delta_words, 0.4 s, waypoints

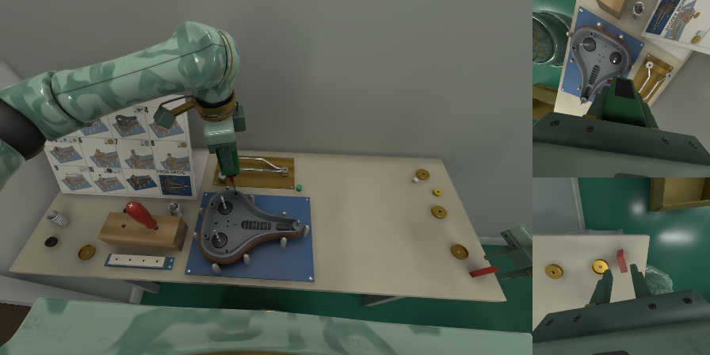R 529 549 126, 0 100 0, 17 0 -98, 32. L -83 381 313, 0 100 0, -17 0 99, 42. Base. Camera 616, 0 83 56, 100 0 0

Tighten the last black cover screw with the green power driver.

R right 1 near 1 tipaway 0 L down 7 near 1 cw 1 close 10 B500500500
